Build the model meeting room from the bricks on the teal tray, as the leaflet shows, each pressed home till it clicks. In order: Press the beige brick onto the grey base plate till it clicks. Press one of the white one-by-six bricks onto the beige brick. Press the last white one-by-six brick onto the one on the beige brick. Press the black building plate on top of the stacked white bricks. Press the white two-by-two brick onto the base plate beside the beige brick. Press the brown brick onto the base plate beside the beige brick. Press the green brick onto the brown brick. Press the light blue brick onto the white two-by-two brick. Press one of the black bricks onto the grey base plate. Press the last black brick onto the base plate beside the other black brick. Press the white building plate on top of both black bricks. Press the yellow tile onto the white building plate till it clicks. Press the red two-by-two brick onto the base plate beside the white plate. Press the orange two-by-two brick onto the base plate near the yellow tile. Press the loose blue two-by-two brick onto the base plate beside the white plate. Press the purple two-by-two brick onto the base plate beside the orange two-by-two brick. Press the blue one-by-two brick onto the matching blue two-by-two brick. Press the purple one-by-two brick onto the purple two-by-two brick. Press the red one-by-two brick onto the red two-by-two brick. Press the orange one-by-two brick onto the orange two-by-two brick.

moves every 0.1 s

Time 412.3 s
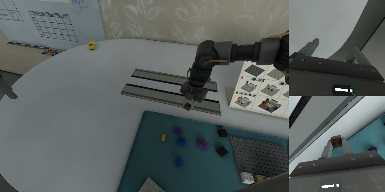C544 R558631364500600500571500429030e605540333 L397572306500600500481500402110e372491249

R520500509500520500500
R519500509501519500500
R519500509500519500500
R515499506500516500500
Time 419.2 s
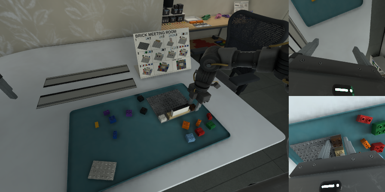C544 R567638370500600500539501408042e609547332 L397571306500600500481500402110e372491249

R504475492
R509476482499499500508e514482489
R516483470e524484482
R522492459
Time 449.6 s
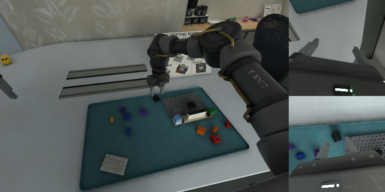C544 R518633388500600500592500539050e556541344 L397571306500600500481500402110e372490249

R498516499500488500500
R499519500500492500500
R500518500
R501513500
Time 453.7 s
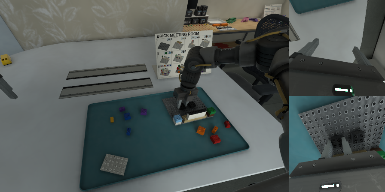C544 R551640371500600501597500526030e595542339 L397571306500600500481500402110e372491249

R501512500499500500500
hold
R501509499
R501506499
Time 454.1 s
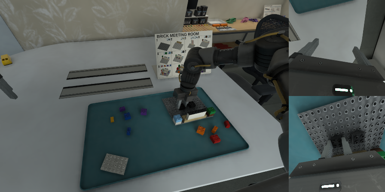C544 R552641372500600501597500526030e595543339 L397572306500600500481500402110e372491250

R501503499
R501502499
hold
hold
R500502500499500500512
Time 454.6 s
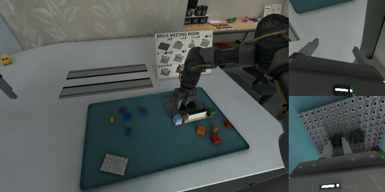C544 R552640371500600500597500526030e595543338 L397571306500600500481500402110e372491249

hold
hold
R500501500
R500498500
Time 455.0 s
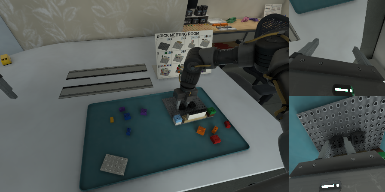C544 R551641371500600500597500526042e594543338 L397571306500600500481500402110e372490249

R500489499
R499479498501499500500
R494474494501496500500
R487474487500492500540
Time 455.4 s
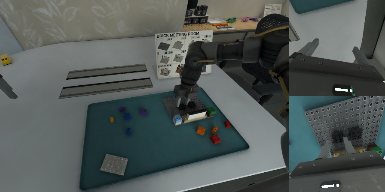C544 R550633369500600501596500529042e595539337 L397571306500600500481500402110e372490249

R475482477499489500500
R465490469499486500500e482488504
R459496464500485500500
R458499462500484500500
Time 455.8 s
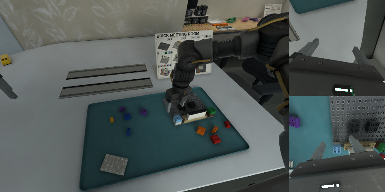C544 R536629357500600501588500547082e590534338 L397571306500600500481500402110e372490249

R458501462500484500500
R459502463499485500500
R459501463499485500500
R459501462499485500500
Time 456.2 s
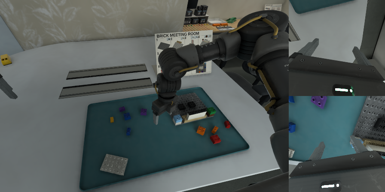C544 R520630342500600500576500565082e576534342 L397571306500600500481500402110e372490249

R459501462500484500500e456497504
R459501462500484500500e453497502
R459501463500485500500e452498500
R459501462499485500500e449501497
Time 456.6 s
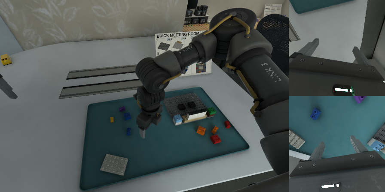C544 R503630327501600500560499580082e557533343 L397571306500600500481500402110e372490249

R459501462499485500500e448501494
R459501463500484501500e447500490
R459501463500484501500
R459500463500485501500
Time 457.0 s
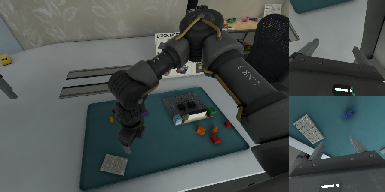C544 R487630312500600500542500591082e536533339 L397571306500600500481500402110e372490249

R460500463500485500500
R462501465500486500500
R469501472500488500500
R477501479499491500500
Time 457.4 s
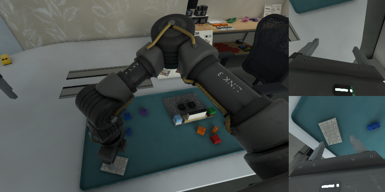C544 R473631299501600500524499597082e518534332 L397571306500600500481500402110e372490249

R486500487499495501500
R492500492500497501500
hold
hold
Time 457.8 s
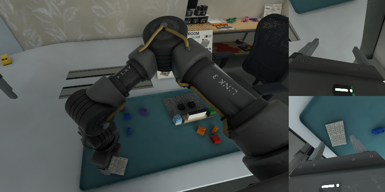C544 R469631296500600500520500598082e513535329 L397571306500600500481500402110e372490249

hold
hold
R500510500
R499520500
R499527500
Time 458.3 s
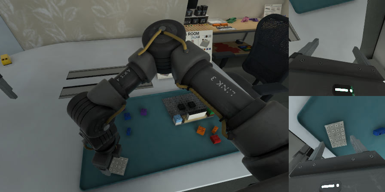C544 R469635296500600500521500598082e512538330 L397571306500600500481500402110e372491249

R499526500
R500520499500499500500
R500513500
R500506500
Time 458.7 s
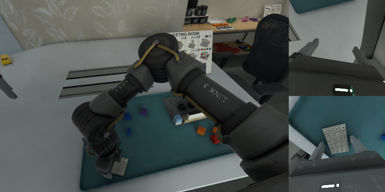C544 R469643296500600500520500598082e511544329 L397571306500600500481500402110e372490249

hold
hold
R501500500500500500460
R501500500500500500460
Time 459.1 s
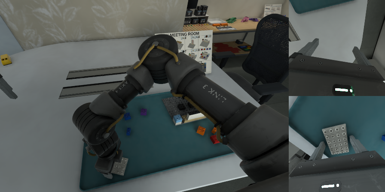C544 R469644296500600500520500598073e510545330 L397571306500600500481500402110e372490249

R500500500500500500460
R500500500500500500460
R500500500500500500490
R501500500500500500490
R501500500500500500490
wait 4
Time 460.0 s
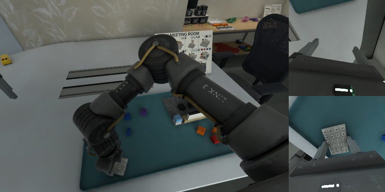C544 R469644296500600500520500598063e511545330 L397571306500600500481500402110e372490249

R500489500
R502477501
R510469509500498500500e516471505
R521469517500496500500
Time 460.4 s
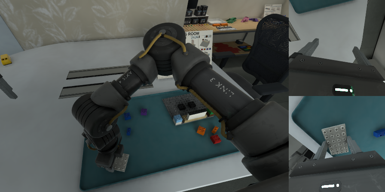C544 R472634299500600500518500598063e514538331 L397571306500600500481500402110e372490249

R532476527499494500500
R541485534499494500500
R545492538500494499500
R545495538500494499500
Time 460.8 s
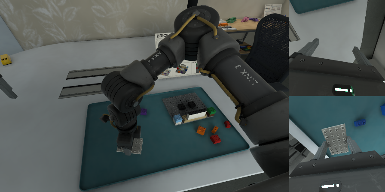C544 R487628312500600500509500600063e532531337 L397571306500600500481500402110e372490249

R544495538500494500500
R544495537500494500500e556492509
R545495537500494500500
R545495537500494499500
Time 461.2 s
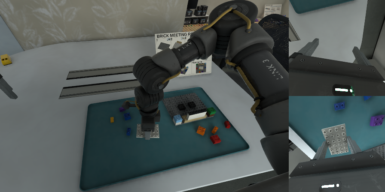C544 R505627327500600500501500600063e555529342 L397572306500600500481500402110e372491249

R545495538500494500500
R544495537500494500500
R544496537501494500500
R544495538501494499500e542496492
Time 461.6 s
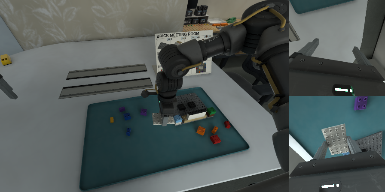C544 R523625342500600500492500600063e575528340 L397572306500600500481500402110e372491249

R545495538500494499500e539495490
R544495538500494500500e535497490
R544495538500494500500e533499490
R545495538501494500500e528499490
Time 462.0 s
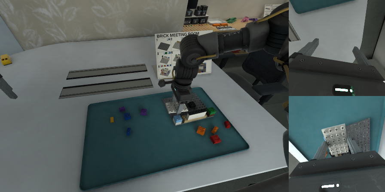C544 R541623358500600499484501599063e590527337 L397571306500600500481500402110e372490249

R545499537501494500500
R542503536501494500500
R535515530500495499500e512517500
R526526522500495499500e507525504
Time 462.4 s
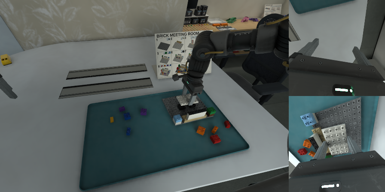C544 R557626371500600499476501597063e598530334 L397571306500600500481500402110e372490249

R514530512
R505526505501498500500
R500518500
R499511499
